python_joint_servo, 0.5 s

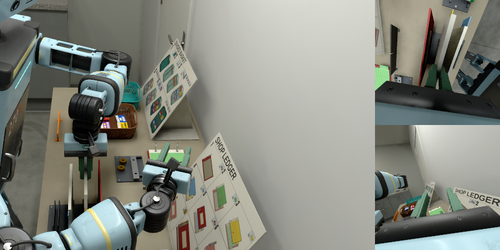R joints 62 54 -55 94 -10 41 -96, 528 -170 317, 28 95 17, 96 -28 0, 44. L joints 95 -2 -88 104 85 -94 23, 289 -95 172, -1 0 -100, -99 -13 1, 7. Torso joints 504. Base. Camera 417 -1147 965, 11 86 -50, 99 -7 11
right.servo_j([1.086, 0.945, -0.960, 1.638, -0.181, 0.723, -1.677])
right.gripper.move(0.044)
left.servo_j([1.651, -0.041, -1.530, 1.814, 1.482, -1.639, 0.405])
left.gripper.move(0.007)
torso.move(0.504)
base.move(0.000, 0.000, 0.000)

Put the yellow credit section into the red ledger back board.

right.servo_j([1.090, 0.943, -0.962, 1.637, -0.183, 0.721, -1.675])
left.servo_j([1.878, 0.036, -1.328, 1.747, 1.736, -1.736, 0.263])
left.gripper.move(0.000)
